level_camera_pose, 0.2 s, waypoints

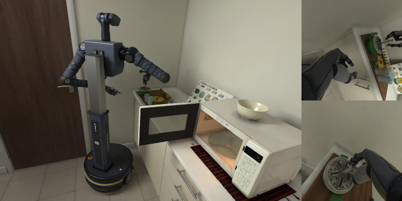R -25 564 1685, -1 100 4, -33 -4 94, 26, tips 15 26 124, 23 68 126, 6 68 125, -10 41 63, -22 40 55. L -300 640 1564, 91 18 -37, -22 -53 -82, 10, tips 15 -30 124, 15 -64 125, 6 -44 74, -10 -40 66, -22 -39 59. Base. Camera 701, 3 41 91, 100 -6 0
R494641671499600504467496594026t500500500i500500500m500500500r500500500l500500500 L425660641591518463478447418010t500500500i500500500m500500500r500500500l500500500 B500500500

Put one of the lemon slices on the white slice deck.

R494635671499600504467495594026t500499500i500499500r500500503l500500502 L425660641591518463478447418009t500501501m500500501r500500499l500501500
